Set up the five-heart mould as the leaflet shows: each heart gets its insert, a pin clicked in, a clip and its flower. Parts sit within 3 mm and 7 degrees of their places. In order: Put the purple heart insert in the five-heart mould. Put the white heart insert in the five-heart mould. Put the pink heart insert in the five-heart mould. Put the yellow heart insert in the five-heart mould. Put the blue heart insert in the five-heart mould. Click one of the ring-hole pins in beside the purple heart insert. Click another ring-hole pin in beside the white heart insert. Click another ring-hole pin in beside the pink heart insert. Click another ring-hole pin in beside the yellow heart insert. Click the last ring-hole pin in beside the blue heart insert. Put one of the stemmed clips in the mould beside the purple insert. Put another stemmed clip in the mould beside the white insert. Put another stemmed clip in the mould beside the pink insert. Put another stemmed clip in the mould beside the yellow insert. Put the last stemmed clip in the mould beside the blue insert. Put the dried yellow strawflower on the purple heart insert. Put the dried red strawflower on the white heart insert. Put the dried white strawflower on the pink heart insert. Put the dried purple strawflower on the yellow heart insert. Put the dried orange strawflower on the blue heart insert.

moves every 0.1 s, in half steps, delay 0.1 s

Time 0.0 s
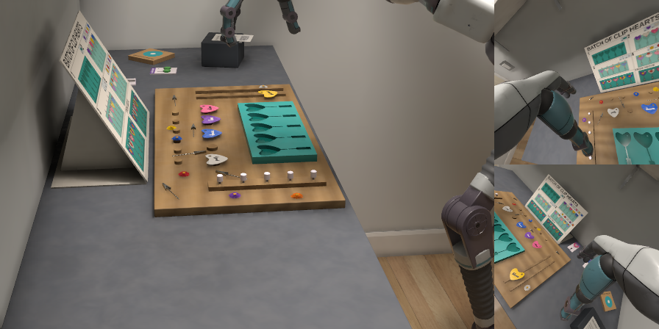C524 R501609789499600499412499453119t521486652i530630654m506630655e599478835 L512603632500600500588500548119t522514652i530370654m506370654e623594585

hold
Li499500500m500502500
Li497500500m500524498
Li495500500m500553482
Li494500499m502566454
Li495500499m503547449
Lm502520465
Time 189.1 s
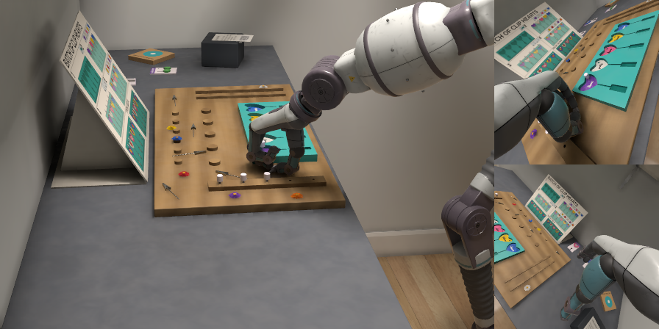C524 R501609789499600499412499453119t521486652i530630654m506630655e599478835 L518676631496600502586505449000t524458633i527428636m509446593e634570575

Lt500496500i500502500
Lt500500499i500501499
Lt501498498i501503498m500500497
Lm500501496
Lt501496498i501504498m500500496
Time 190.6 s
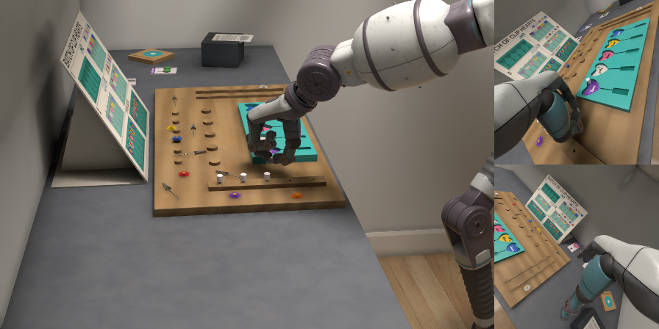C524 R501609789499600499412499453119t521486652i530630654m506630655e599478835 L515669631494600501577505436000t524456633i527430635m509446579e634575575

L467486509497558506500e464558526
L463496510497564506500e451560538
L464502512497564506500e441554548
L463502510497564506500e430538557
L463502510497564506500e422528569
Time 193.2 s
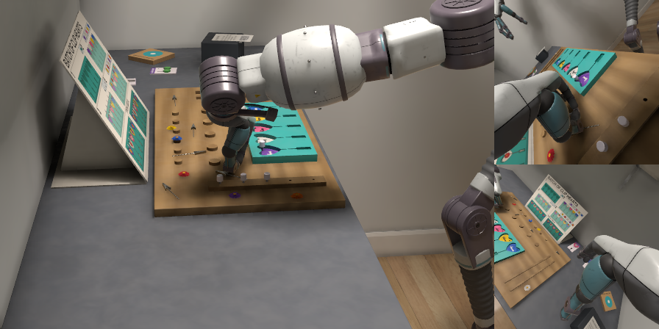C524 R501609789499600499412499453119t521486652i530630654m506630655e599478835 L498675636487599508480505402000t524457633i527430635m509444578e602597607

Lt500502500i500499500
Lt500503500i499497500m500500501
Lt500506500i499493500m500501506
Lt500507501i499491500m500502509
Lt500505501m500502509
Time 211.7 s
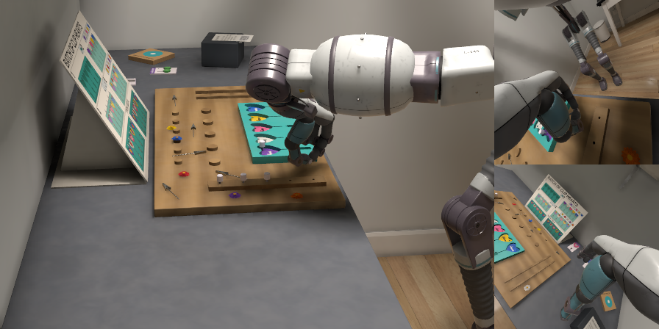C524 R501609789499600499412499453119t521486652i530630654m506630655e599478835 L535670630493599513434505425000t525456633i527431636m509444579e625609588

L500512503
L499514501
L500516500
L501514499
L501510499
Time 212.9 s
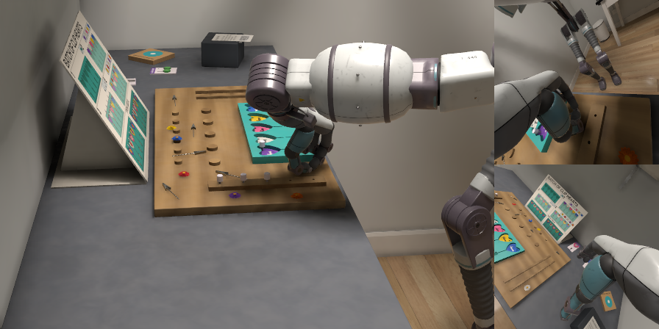C524 R501609789499600499412499453119t521486652i530630654m506630655e599478835 L535675630493599513434505425000t525457633i527431636m509444579e625611589

hold
Lt500502500i500499500
Lt500503500i499495500m500501504
Lt500506500i499492499m500500507
Lt500506500i499491499m500500507
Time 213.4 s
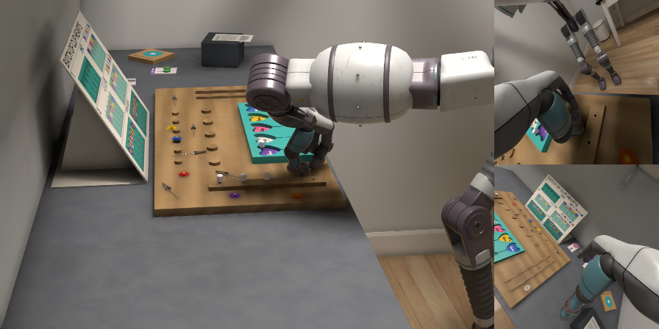C524 R501609789499600499412499453119t521486652i530630654m506630655e599478835 L535675630493599513434505425003t525459633i527427636m509445581e625611589

Lm500500508
Lt500501500i500498500m500501506
Lm500501505
hold
L500496500
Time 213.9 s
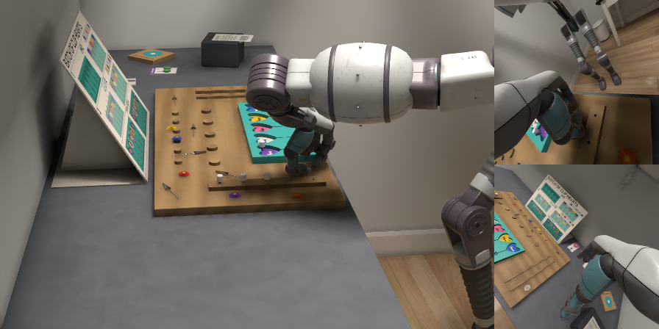C524 R501609789499600499412499453119t521486652i530630654m506630655e599478835 L535675630493599513434505425010t524464633i526420635m509446592e625611589

L500486500m500500501
L500478500
L500474500
L500476500e500484494
L499478499
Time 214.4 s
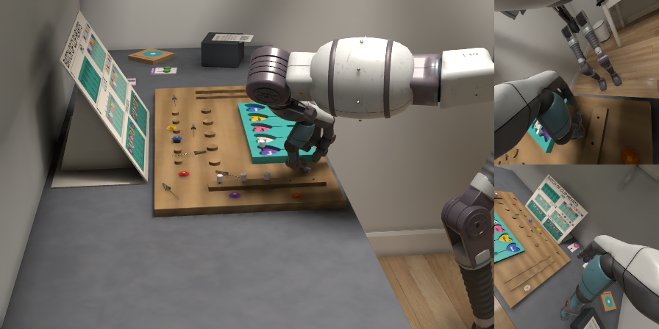C524 R501609789499600499412499453119t521486652i530630654m506630655e599478835 L535671630493599513434505425010t524464633i526420635m509446593e625609589

L500484500
hold
hold
hold
L500500500500492500500
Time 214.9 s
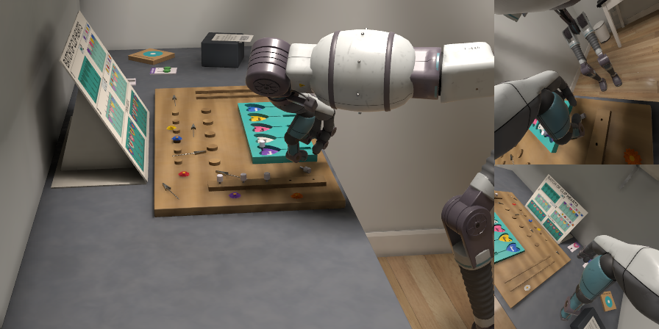C524 R501609789499600499412499453119t521486652i530630654m506630655e599478835 L535667630493599513434505425010t524464633i526420635m509446593e625607588

L500500500500480500500
L501500499500464500500
L503500497501452501500
L504498496501442501500e563510462
L504498496503434500500
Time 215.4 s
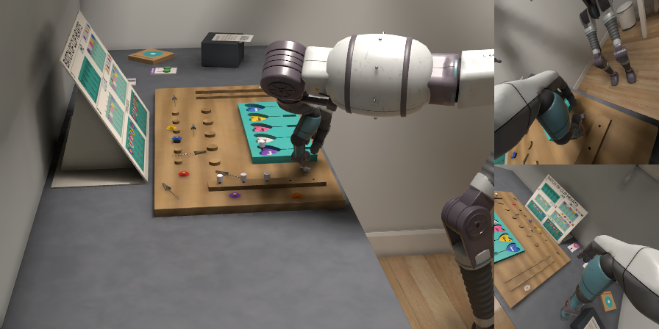C524 R501609789500600499412499453119t521486652i530630654m506630655e599478835 L535667630490599510459505409010t524464633i526420635m509446593e632610584

L504498496503432500500
L504500499503432503500e577506463
L503500497503430503500
L503498497503430500500
L503500497503432497500e559492475
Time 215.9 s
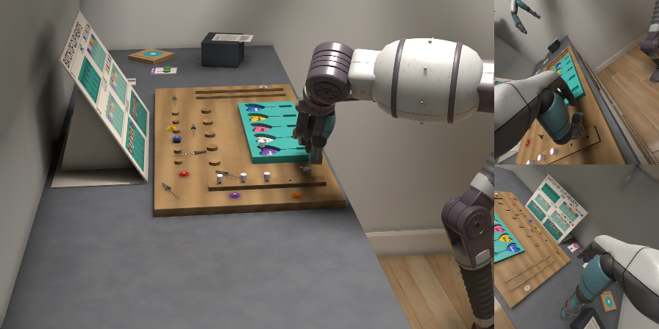C524 R501609789499600499412499453119t521486652i530630654m506630655e599478835 L536667629487599503523506403010t524464633i526420635m509446593e651611574

L501500499506432495500
L500498497510432493500
L500500494513434490500
L502498493517434489500e531492490
L502500493520434489500
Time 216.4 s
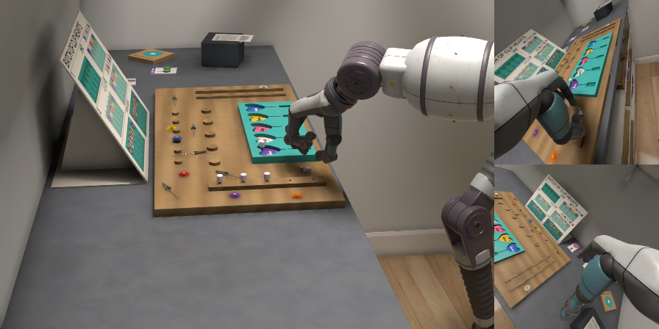C524 R501609789500600499412499453119t521486652i530630654m506630655e599478835 L536667628495600506581507441010t524464633i526420635m509446593e664609569

L502500493523434489500
L504504493524432491500
L504502493524432496500
L504502493525434501500
L506502492523434503500
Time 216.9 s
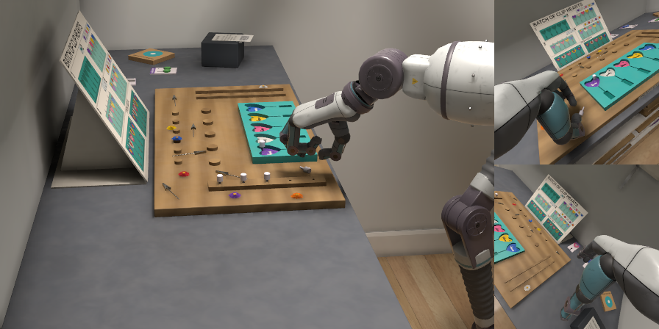C524 R501609789500600499412499453119t521486652i530630654m506630655e599478835 L537667627493597524600508496010t524464633i526420635m509446593e672611569

L506502495520432506500e535544511
L506502497515432508500
L507502499513434507500
L504506499507440507500
L504510499503450506500
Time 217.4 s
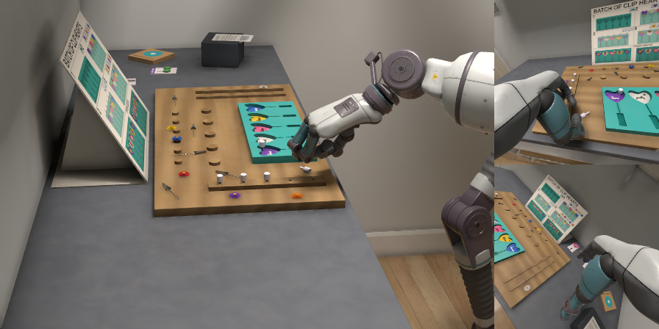C524 R501609789499600499412499453119t521486652i530630654m506630655e600478835 L538667626471591530583509556010t524464633i526420635m509446593e680624573

L503510500500464503500
L501508501499478501500
L500508500497490500500
hold
hold
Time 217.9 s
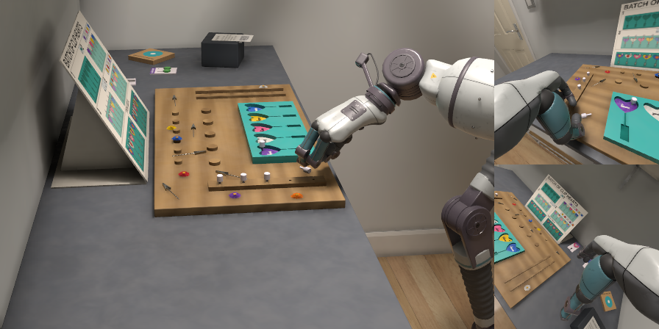C524 R501609789499600499412499453119t521486652i530630654m506630655e599478835 L538669626462590522567510573010t524464633i526420635m509446593e679634578

hold
L491510508499498499500e487502504
L485518517499496499500
L485524517
L488526514500498500500
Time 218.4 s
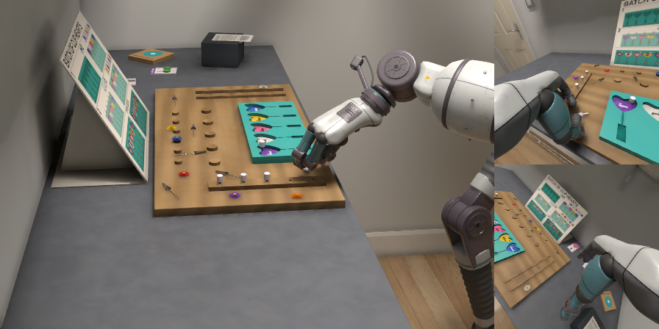C524 R501609789499600499412499453119t521486652i530630654m506630655e599478835 L536673628463590521566510574010t524464633i526420635m509446593e675636581

L493520507500498500500
L497514503
hold
hold
hold
Lt499499500i500502500
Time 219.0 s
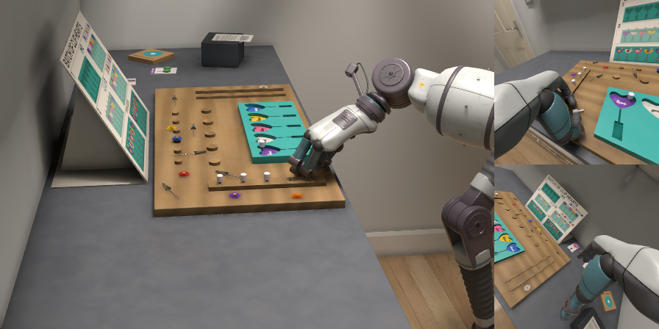C524 R501609789499600499412499453119t521486652i530630654m506630655e599478835 L535676629463590521565510575009t525463633i526421635m509446593e674638582

Lt499496500i500505500
hold
Li501505500
Lt500497500i501505500
Li501505500
L500502500t500497500i500505500
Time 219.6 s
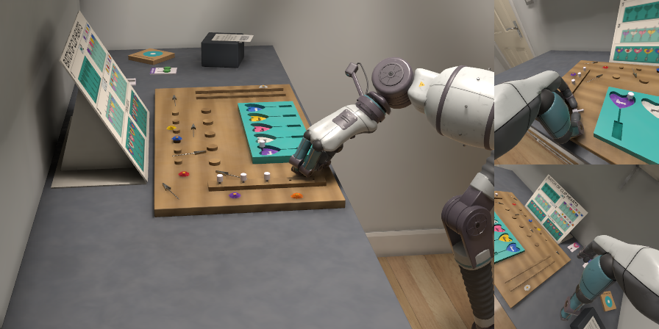C524 R501609789499600499412499453119t521486652i530630654m506630655e599478835 L535676629463590521565510575002t524459633i527428635m509446593e674638582

Lt500496500i500505500
Lt500496500i499500500
Lt499500500i500501500
Lt500499499i501503498m500500498
Lt500498499i501504498m500501496
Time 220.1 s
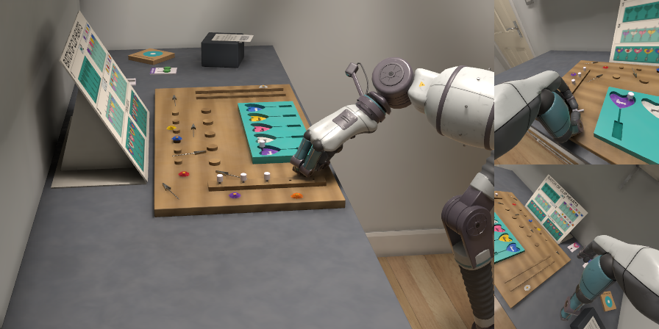C524 R501609789499600499412499453119t521486652i530630654m506630655e599478835 L535676629463590521565510575000t524457633i527431636m509446593e674638582

Lt500497499i501504498
L500502500t500496499i500505498m500500496
Lm500500496
Li501505498m500500496
L500504500m500500496
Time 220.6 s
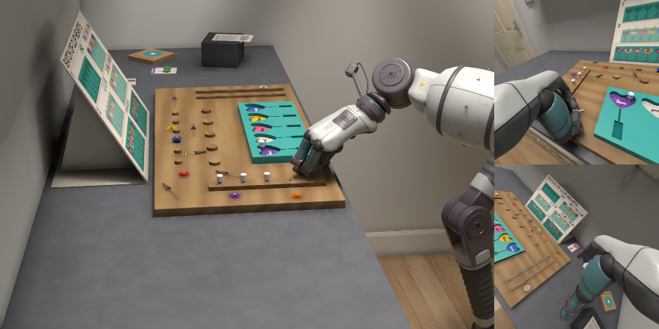C524 R501609789499600499412499453119t521486652i530630654m506630655e599478835 L535676629463590521565510575000t524457633i527432636m509447586e674638582

hold
Lm500500496
L500502500
L499494499496506496500
L496482496490514490500m500499498
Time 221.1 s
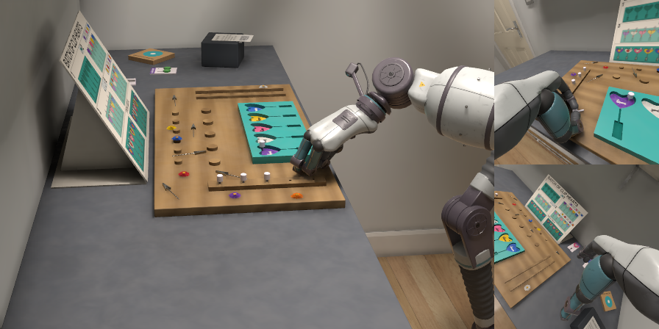C524 R501609789499600499412499453119t521486652i530630654m506630655e599478835 L535676629463590521565510575000t525457633i528432636m509446581e674638582

L495468491481526482500
L495460489472536477500m500498499
L493458487464542474500
L493462487458548473500e451430475
L496476487455550476500e458436479
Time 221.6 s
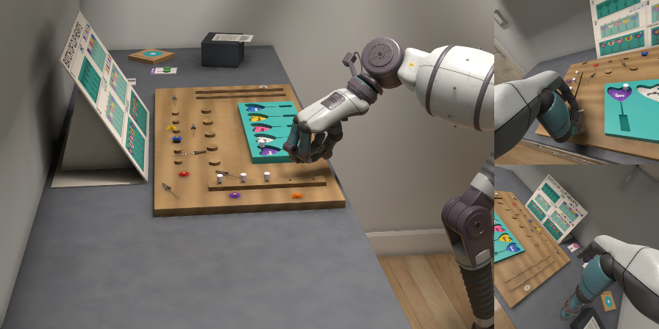C524 R501609789499600500412499453119t521486652i530630654m506630655e599478835 L534667626486599504587510548000t524457633i528432636m509444579e663623575

L499492487455548482500m500500499e469452488
L499500490452548487500e480464491
L500502489451550492500e490468490
L503504489451550497500e502472487
L505504487450550503500e516476485
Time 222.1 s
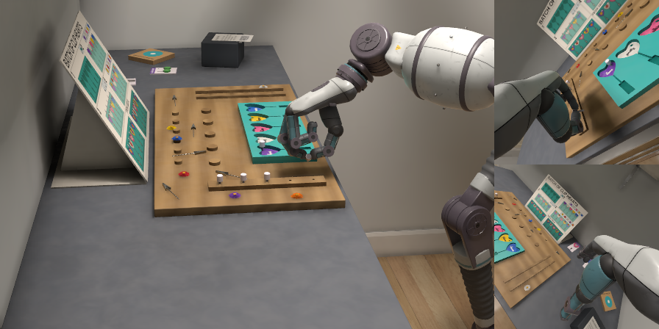C524 R501609789499600499412499453119t521486652i530630654m506630655e599478835 L534665621492593463600508499000t524457633i528432636m509444578e659612572

L506504486452548510500e529482484
L508506485454548513500
L509510486460542516500
L507510487468536516500
L505514490478526512500
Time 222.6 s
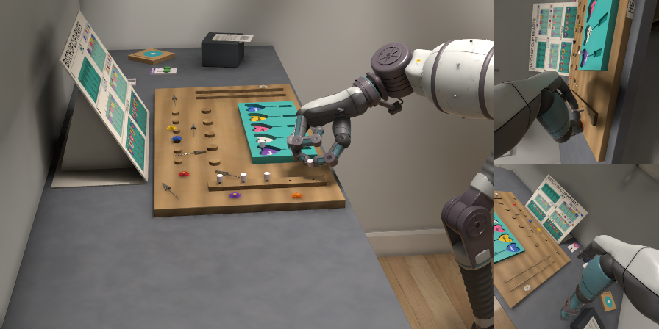C524 R501609789499600499412499453119t521486652i530630654m506630655e599478835 L535666616462568437589507454000t524457633i528432636m509444578e669610568

L502514493487514507500
L500512497496506504500i501504498
L500506500t500498499i500502499m500500502
Lm500501504
Lm500501505
